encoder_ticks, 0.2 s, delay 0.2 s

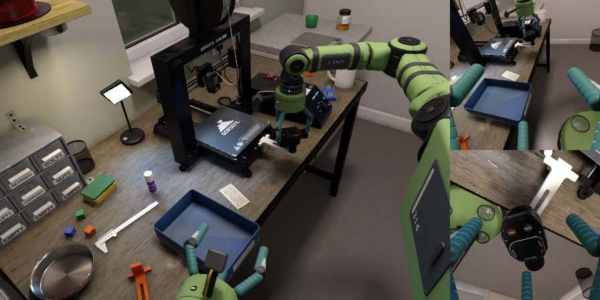R joints 40 87 -38 109 -91 92 -18, 378 -439 904, 0 1 -100, 63 -78 0, 102. L joints 33 42 -18 114 -63 73 -28, 416 71 1044, -4 -97 -24, -95 -3 30, 102. Torso joints 672. Camera 316 343 1511, 25 -71 -65, -96 -27 -7
2501,3042,1620,3293,1015,3099,1843,102,2425,2530,1847,3343,1335,2875,1730,102,672

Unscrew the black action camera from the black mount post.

2493,3039,1630,3294,1009,3106,2607,102,2425,2530,1847,3343,1335,2875,1730,102,672
